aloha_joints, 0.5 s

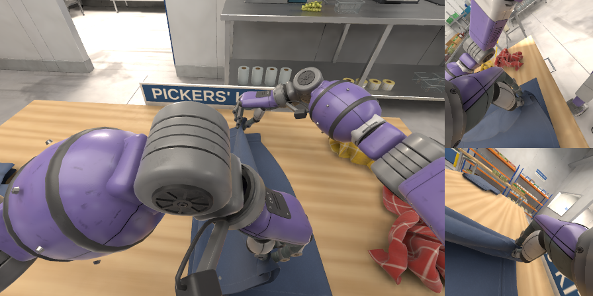R joints 77 42 -38 60 105 -62 -66, 637 -247 880, 19 30 -94, 51 78 35, 1, tips 16 34 125, 22 51 126, 2 50 126, -13 47 121. L joints 90 8 -69 129 70 -88 10, 253 -121 965, 1 8 -100, 18 98 8, 0, tips 16 -44 123, 22 -60 125, 4 -58 125, -13 -55 121. Torso joints 408. Base. Head -19 45. Camera 171 -27 1290, 67 -23 -71, -33 -95 0
[1.570, 0.142, -1.200, 2.245, 1.230, -1.529, 0.171, 0.00, 0.016, -0.044, 0.123, 0.022, -0.060, 0.125, 0.004, -0.058, 0.125, -0.013, -0.055, 0.121, 1.348, 0.735, -0.656, 1.054, 1.825, -1.074, -1.148, 0.01, 0.016, 0.034, 0.125, 0.022, 0.051, 0.126, 0.002, 0.050, 0.126, -0.013, 0.047, 0.121, 0.408, 0.000, 0.000, 0.000, -0.332, 0.787]

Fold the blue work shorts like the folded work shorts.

[1.546, -0.002, -1.353, 2.113, 1.117, -1.517, 0.176, 0.00, 0.021, -0.079, 0.102, 0.020, -0.040, 0.116, 0.005, -0.046, 0.119, -0.013, -0.055, 0.121, 1.280, 0.712, -0.557, 0.956, 1.949, -1.112, -1.346, 0.00, 0.020, 0.076, 0.103, 0.018, 0.024, 0.111, 0.006, 0.036, 0.118, -0.012, 0.047, 0.121, 0.408, 0.000, 0.000, 0.000, -0.332, 0.787]
